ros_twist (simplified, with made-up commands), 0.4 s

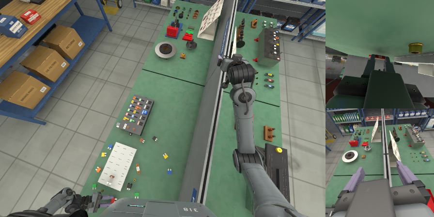R 684 -315 512, 85 -19 -49, -16 -98 9, 94. L -99 336 29, -7 -80 -59, 100 -9 0, 28. Base. Camera 216 3 973, 36 2 -93, 6 -100 0

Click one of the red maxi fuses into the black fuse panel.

right_twist: {linear: {x: 0.000, y: 0.000, z: 0.000}, angular: {x: 0.00, y: 0.00, z: 0.00}}
right_gripper: {position: 0.094}
left_twist: {linear: {x: 0.003, y: -0.001, z: 0.206}, angular: {x: 0.00, y: 0.00, z: 0.00}}
left_gripper: {position: 0.000}
cmd_vel: {linear: {x: 0.000, y: 0.000}, angular: {z: 0.000}}
